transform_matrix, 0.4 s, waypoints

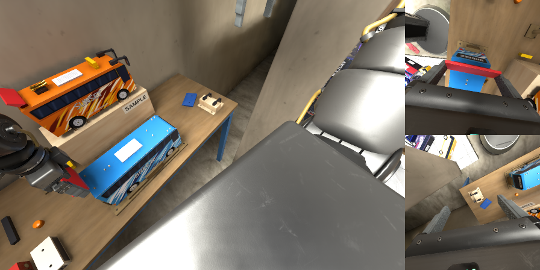R 425 -470 473, 0 0 -100, 0 100 0, 110. L 431 164 217, 0 0 -100, 97 25 0, 107. Base. Camera 107 -45 630, 45 -34 -83, -61 -79 0
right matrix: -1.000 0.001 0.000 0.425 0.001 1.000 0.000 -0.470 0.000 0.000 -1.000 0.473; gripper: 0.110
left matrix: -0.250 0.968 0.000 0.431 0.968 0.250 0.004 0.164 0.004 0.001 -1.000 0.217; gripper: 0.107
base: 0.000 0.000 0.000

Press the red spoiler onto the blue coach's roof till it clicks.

right matrix: -1.000 0.001 0.000 0.425 0.001 1.000 0.000 -0.469 0.000 0.000 -1.000 0.474
left matrix: -0.248 0.969 0.002 0.431 0.969 0.248 0.000 0.154 0.000 0.002 -1.000 0.199; gripper: 0.097
